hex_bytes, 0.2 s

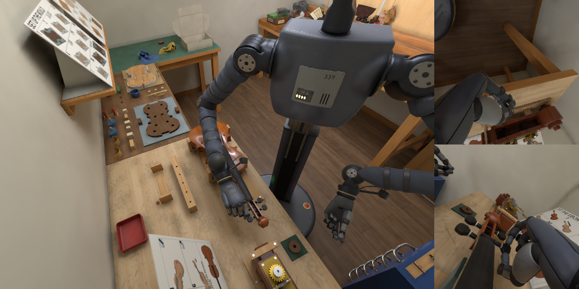R 52 740 319, 19 88 -43, 35 -47 -81, 8, tips 17 31 107, 19 62 108, 6 46 63, -10 44 56, -22 42 51. L 372 733 234, -48 0 -88, 0 -100 0, 0, tips 15 -42 124, 23 -50 126, 6 -50 125, -10 -42 60, -22 -40 55. Base. Camera 1610, -4 73 68, 100 6 0

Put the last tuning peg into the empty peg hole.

8137FF7FF800800800FFF800800800800800800800800800800800800800800800800800800800800800FFF800800800800800800800800800800800800800800800800800800
